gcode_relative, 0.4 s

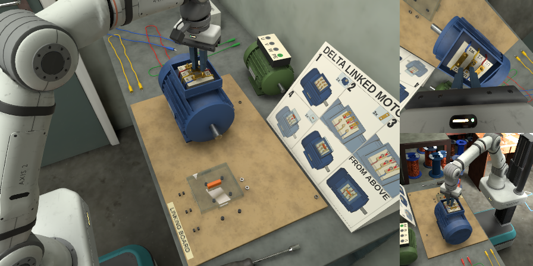R 601 298 241, 0 1 -100, -68 74 0, 14. Base. Camera 374 -309 754, 21 59 -78, 92 -39 -5

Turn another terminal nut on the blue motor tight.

G91 G1 X0.2 Y-0.2 Z0.4 A0.0 B0.0 C30.2 S14.1
